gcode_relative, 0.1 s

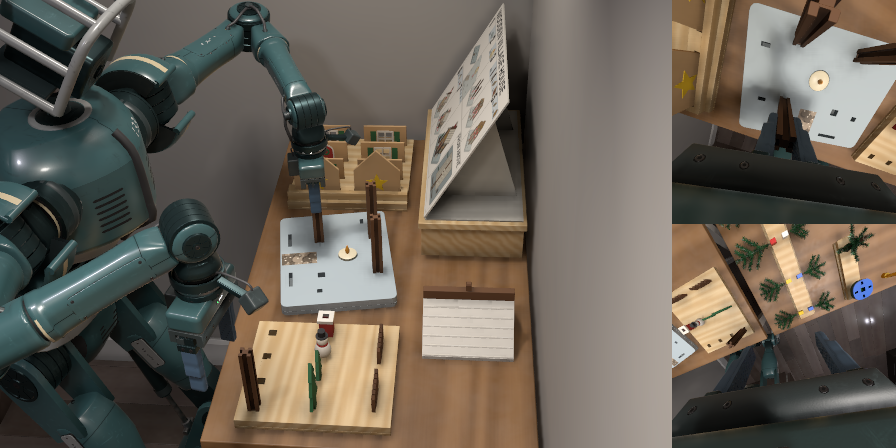R 423 -322 328, 0 0 -100, 0 -100 0, 84. L 331 310 119, 1 0 -100, 37 -93 0, 19. Base. Camera 903 -1099 1202, -28 75 -60, 95 31 -6

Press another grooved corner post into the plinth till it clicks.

T2 G91 G1 X0.0 Y0.0 Z0.0 A0.0 B0.0 C0.0 S0.4
